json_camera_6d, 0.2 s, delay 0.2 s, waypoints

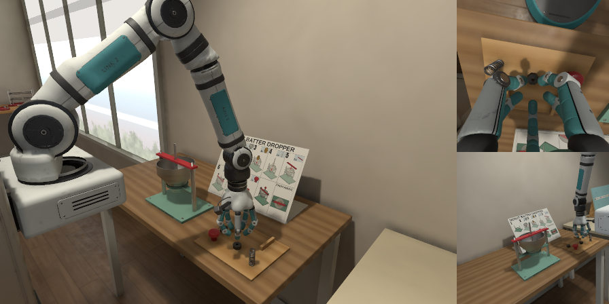R 28 251 907, 1 95 32, -1 -32 95, 40, tips 0 -28 147, 27 -9 147, 16 22 147, -16 22 147, -26 -8 146. Base. Camera 609, -1 -95 -32
{"arm": {"position": [0.028, 0.251, 0.907], "rotation": [-1.000, 0.010, -0.012, -0.015, -0.318, 0.948], "gripper": 0.040, "thumb": [0.000, -0.028, 0.147], "index": [0.027, -0.009, 0.147], "middle": [0.016, 0.022, 0.147], "ring": [-0.016, 0.022, 0.147], "little": [-0.026, -0.008, 0.146]}, "base": [0.000, 0.000, 0.000]}

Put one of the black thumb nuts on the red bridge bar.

{"arm": {"position": [0.027, 0.256, 0.910], "rotation": [-1.000, 0.010, -0.012, -0.015, -0.318, 0.948], "gripper": 0.040, "thumb": [0.000, -0.028, 0.147], "index": [0.027, -0.009, 0.147], "middle": [0.017, 0.023, 0.147], "ring": [-0.017, 0.023, 0.147], "little": [-0.026, -0.009, 0.147]}, "base": [0.001, 0.000, 0.000]}
